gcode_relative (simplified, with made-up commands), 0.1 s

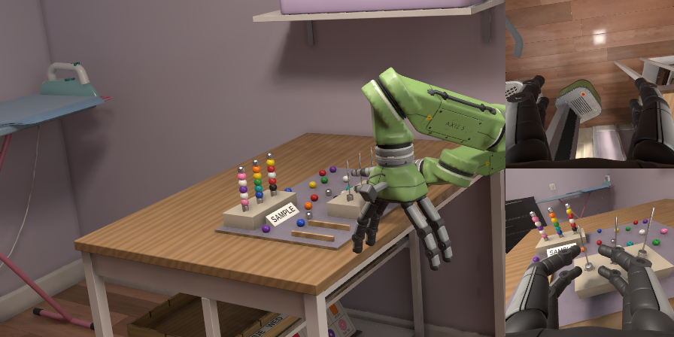R 511 -169 95, 83 -52 -22, -55 -82 -15, 24, tips 18 -20 147, 18 20 147, -18 20 146, -18 -21 147. L 408 435 157, 0 0 -100, 84 -54 0, 126, tips 18 74 147, 18 -74 147, -18 -74 147, -18 74 147. Base. Camera 350 1729 676, 21 -94 -27, -98 -19 -11

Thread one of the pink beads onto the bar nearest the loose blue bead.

T1 G91 G1 X-3.0 Y0.8 Z11.8 A6.9 B3.4 C-4.8 S24.6
